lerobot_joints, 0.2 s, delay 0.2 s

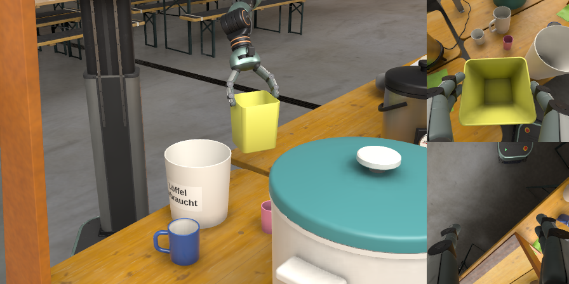R joints 57 0 58 0 -115 -90, 656 -236 431, 0 0 -100, 0 100 0, 126, tips 0 -75 146, 12 74 147, -12 74 147. L joints -23 59 111 28 -51 130, 461 479 271, 55 17 -82, 20 -98 -7, 111, tips 0 63 146, 12 -64 147, -12 -67 145. Torso joints 929. Camera 1894 291 771, -91 5 -40, 6 100 -1
{"right_j1.pos": 57.0, "right_j2.pos": 0.0, "right_j3.pos": 58.2, "right_j4.pos": 0.0, "right_j5.pos": -115.2, "right_j6.pos": -90.0, "right_grip.pos": 100, "right_thumb_x.pos": 0.0, "right_thumb_y.pos": -74.9, "right_thumb_z.pos": 145.6, "right_index_x.pos": 11.5, "right_index_y.pos": 73.6, "right_index_z.pos": 146.7, "right_middle_x.pos": -11.5, "right_middle_y.pos": 73.6, "right_middle_z.pos": 146.7, "left_j1.pos": -23.5, "left_j2.pos": 58.8, "left_j3.pos": 111.2, "left_j4.pos": 27.6, "left_j5.pos": -51.4, "left_j6.pos": 129.8, "left_grip.pos": 88, "left_thumb_x.pos": 0.0, "left_thumb_y.pos": 62.7, "left_thumb_z.pos": 145.8, "left_index_x.pos": 11.5, "left_index_y.pos": -64.0, "left_index_z.pos": 146.6, "left_middle_x.pos": -11.5, "left_middle_y.pos": -66.5, "left_middle_z.pos": 145.4, "t1.pos": 929.2}

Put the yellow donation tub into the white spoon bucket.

{"right_j1.pos": 57.0, "right_j2.pos": 0.0, "right_j3.pos": 58.3, "right_j4.pos": 0.0, "right_j5.pos": -115.2, "right_j6.pos": -90.0, "right_grip.pos": 100, "right_thumb_x.pos": 0.0, "right_thumb_y.pos": -74.9, "right_thumb_z.pos": 145.6, "right_index_x.pos": 11.5, "right_index_y.pos": 73.6, "right_index_z.pos": 146.8, "right_middle_x.pos": -11.5, "right_middle_y.pos": 73.6, "right_middle_z.pos": 146.8, "left_j1.pos": -4.8, "left_j2.pos": 48.5, "left_j3.pos": 112.7, "left_j4.pos": 29.1, "left_j5.pos": -70.9, "left_j6.pos": 118.7, "left_grip.pos": 75, "left_thumb_x.pos": 0.0, "left_thumb_y.pos": 49.5, "left_thumb_z.pos": 147.8, "left_index_x.pos": 11.5, "left_index_y.pos": -64.0, "left_index_z.pos": 146.5, "left_middle_x.pos": -11.5, "left_middle_y.pos": -53.8, "left_middle_z.pos": 147.5, "t1.pos": 929.1}
